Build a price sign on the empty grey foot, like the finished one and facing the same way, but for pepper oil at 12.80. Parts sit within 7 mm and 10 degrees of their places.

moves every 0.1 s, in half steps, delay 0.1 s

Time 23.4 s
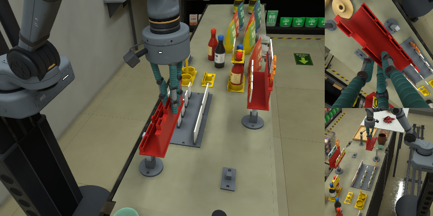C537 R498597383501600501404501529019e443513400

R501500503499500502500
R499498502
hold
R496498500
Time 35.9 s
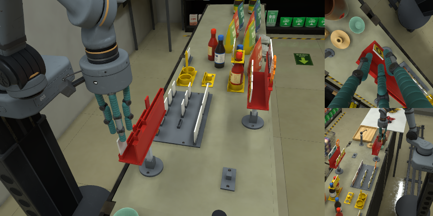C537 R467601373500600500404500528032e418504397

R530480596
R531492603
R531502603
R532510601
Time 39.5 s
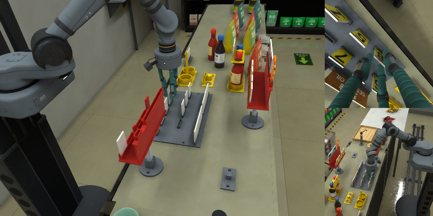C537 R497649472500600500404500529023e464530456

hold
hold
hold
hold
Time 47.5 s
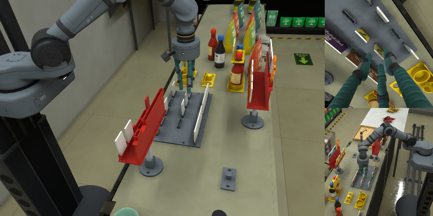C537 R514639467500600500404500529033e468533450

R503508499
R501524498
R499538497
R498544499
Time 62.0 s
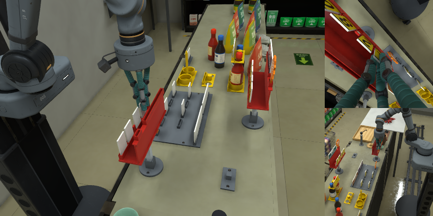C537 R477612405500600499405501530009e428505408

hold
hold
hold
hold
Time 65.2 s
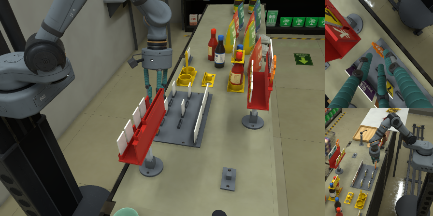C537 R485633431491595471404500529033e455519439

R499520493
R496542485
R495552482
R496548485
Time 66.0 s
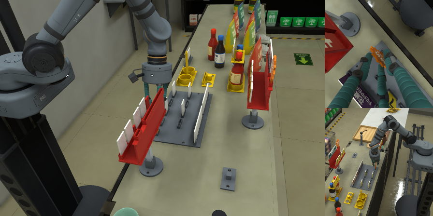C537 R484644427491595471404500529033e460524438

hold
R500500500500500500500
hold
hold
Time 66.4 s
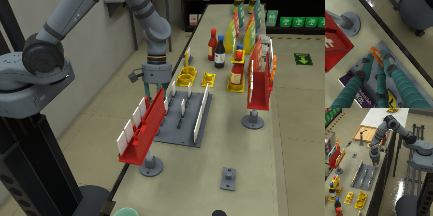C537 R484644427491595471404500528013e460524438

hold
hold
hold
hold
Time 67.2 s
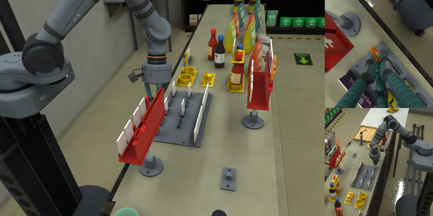C537 R484644427491595471404500528008e460524438

R496452503
R479436512
R463428518
R455418510
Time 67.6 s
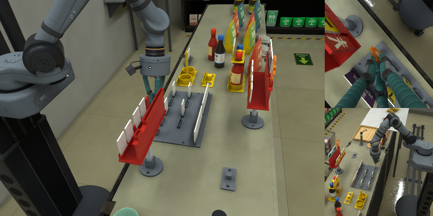C537 R480631429492595471404501528008e450516437

R454412494
R462410473
R470410455
R480414444
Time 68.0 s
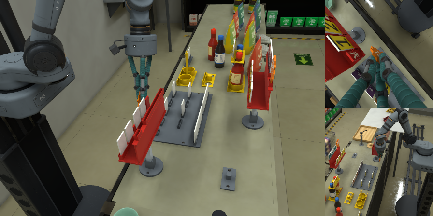C537 R472614426492595471404501528008e434506430

R486418436
R491422430
R497426423
R503430419
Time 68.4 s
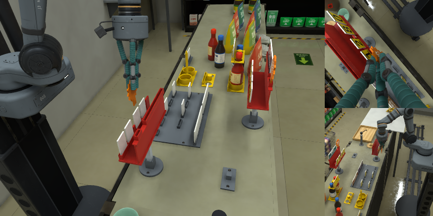C537 R469595410492595471404500528008e422502420

R506434417
R509440411497502501500
R512446408
R518454402
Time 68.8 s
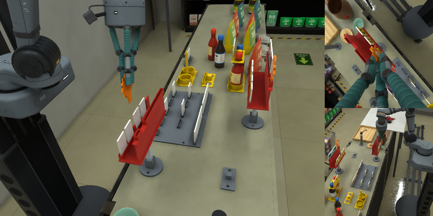C537 R471583394491595471404500529008e420502414

R520466401
R525482401
R526500408
R522520431
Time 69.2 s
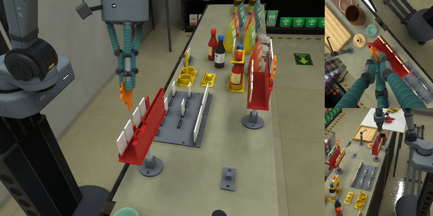C537 R476577371490595471404499530008e426504406

R515534459498500499500
R508524484
R502508496
hold
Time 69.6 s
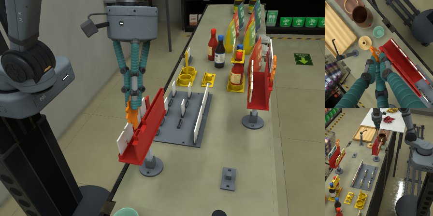C537 R478582366490595470404500530008e429506403

R500500500
hold
R501508498
R498516499
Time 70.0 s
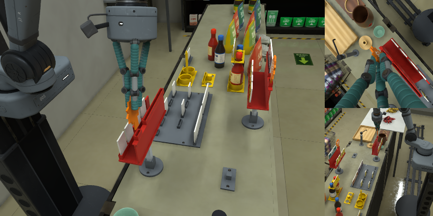C537 R478582366491595470404500530008e429506403

R496518498
R498516499
R500516500
R500516500499500497500
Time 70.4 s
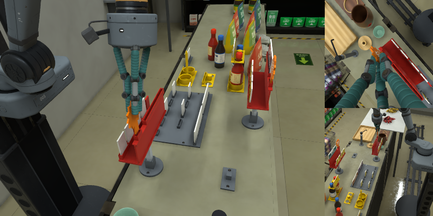C537 R478586365491595470404500529008e429506402

R497516501497500492500
R492514503497500488500
R494506504498500490500
R497502501
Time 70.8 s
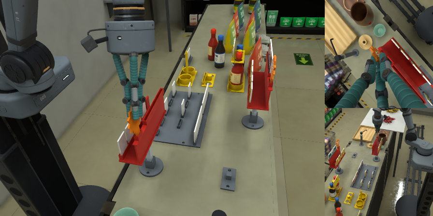C537 R477589366496595469405506529008e424504403

hold
hold
R500498500500500500524
hold
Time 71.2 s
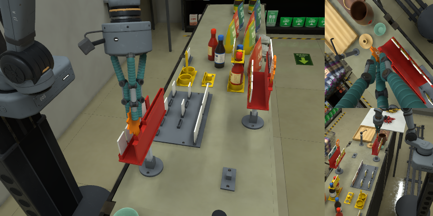C537 R477589366497595468405507529008e424504403

R500500500
hold
hold
hold
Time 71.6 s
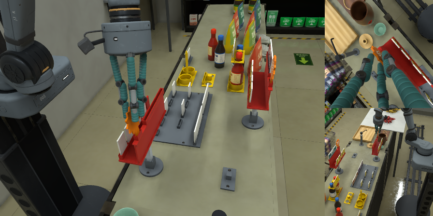C537 R477589366497595468405507529032e424504403

hold
R500486504
R503464512
R510452527
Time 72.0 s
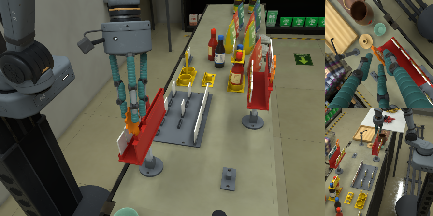C537 R477586367497595468405507529032e423504404

R520456538
R537480553502500501500
R555512566505500503500
R565540573509500500500
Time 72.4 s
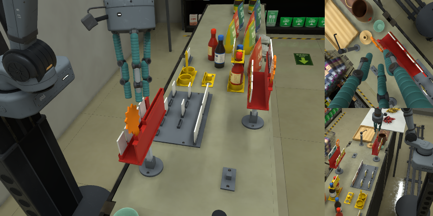C537 R484581378497595470405506529032e429505408

R567554569512500499500
R562562565512498497500
R559570561512498497500
R557574562514498498500
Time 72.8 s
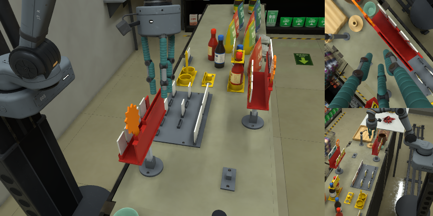C537 R498594392497598478404504529032e443511412

R556576560515500496500
R554578559513500495500
R550580559513498495500
R547582560515498496500
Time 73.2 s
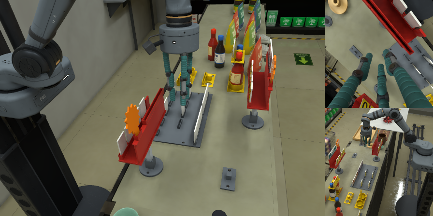C537 R508608404498599487404502529032e455519415

R545584559515500496500
R541584557513500495500
R536586559512500497500
R532582559511498496500
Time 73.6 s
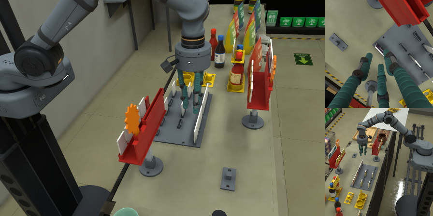C537 R518629418499600497404499529032e466529419

R529576556
R519552540
R508522517
hold
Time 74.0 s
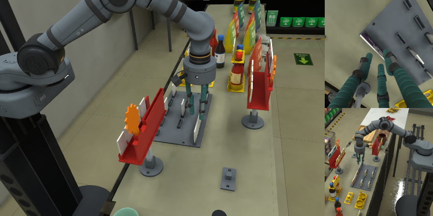C537 R522640427499600500404500528032e471537423

hold
hold
hold
hold
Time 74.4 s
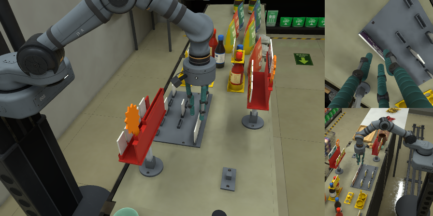C537 R521640427500600500404500528032e471536423

hold
hold
hold
hold
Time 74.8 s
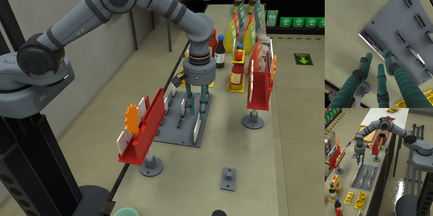C537 R521640427500600500404500528032e471536423

hold
hold
hold
hold
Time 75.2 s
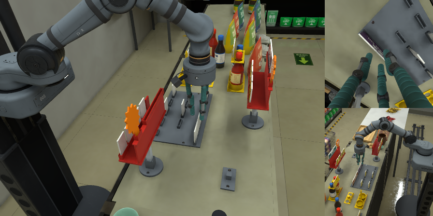C537 R521640427500600500404500528032e471536423

hold
hold
hold
hold
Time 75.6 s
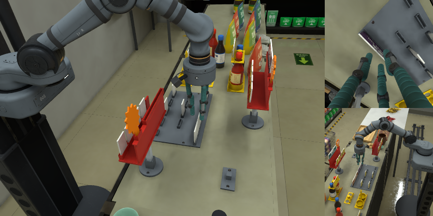C537 R521640427500600500404500528032e471536423

hold
hold
hold
hold
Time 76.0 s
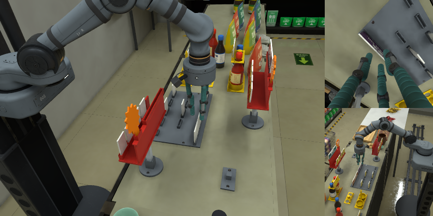C537 R521640427500600500404500528032e471536423

hold
hold
hold
hold
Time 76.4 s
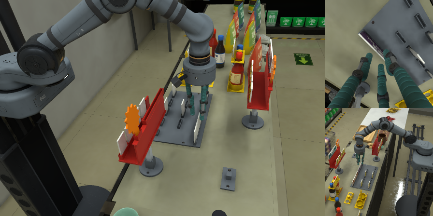C537 R521640427500600500404500528032e471536423

hold
hold
hold
hold
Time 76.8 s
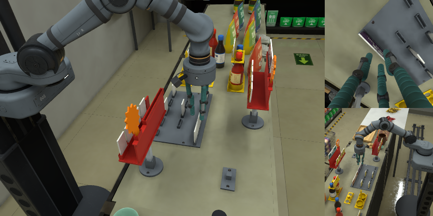C537 R521640427500600500404500528032e471536423

hold
hold
hold
hold
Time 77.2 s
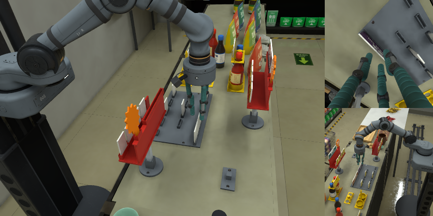C537 R521640427500600500404500528032e471536423

hold
hold
hold
hold
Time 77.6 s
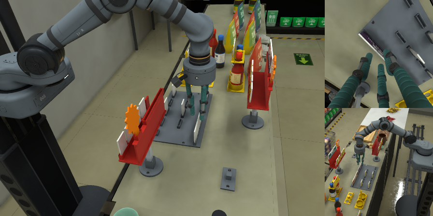C537 R521640427500600500404500528032e471536423

hold
hold
hold
hold
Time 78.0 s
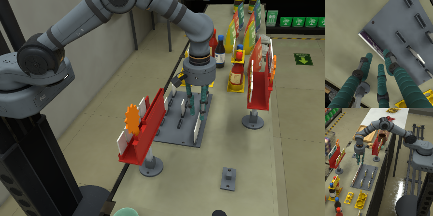C537 R521640427500600500404500528032e471536423

hold
hold
hold
R502522501
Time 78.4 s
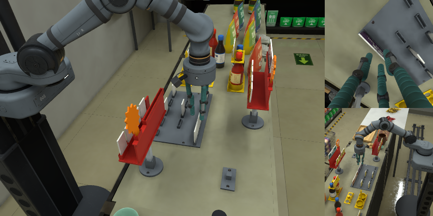C537 R521640427500600500404500528032e471536423

R503542499
R501550498
R501546498
R498528499
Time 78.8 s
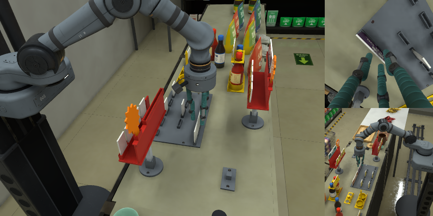C537 R522650426500600500404500528032e474542423

hold
hold
R500500500500500500468
hold
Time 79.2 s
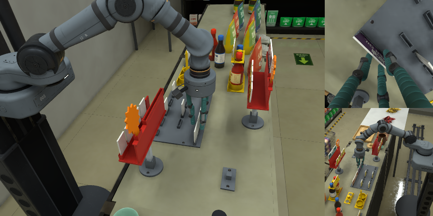C537 R522651426500600500404500528032e474543423

hold
hold
hold
hold
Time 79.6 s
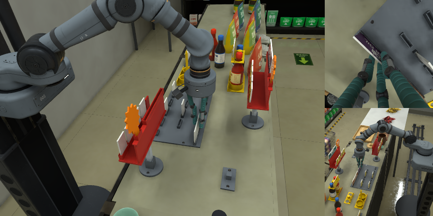C537 R522651426500600500404500528011e474543423

hold
hold
hold
hold
